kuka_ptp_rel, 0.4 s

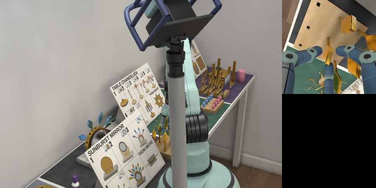R joints 54 29 124 7 26 -61, 233 -328 124, 0 0 -100, 100 1 0, 30, tips 0 -23 147, 20 12 146, -20 12 146. Torso joints 322. Base. Camera -514 1253 1153, 45 -78 -43, -87 -50 -1

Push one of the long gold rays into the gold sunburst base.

GRIP(15.0)
SET_thumb({thumb_x 0.0, thumb_y 6.7, thumb_z 0.0})
SET_index({index_x -3.7, index_y -2.4, index_z 0.1})
SET_middle({middle_x 4.9, middle_y -3.6, middle_z 0.1})
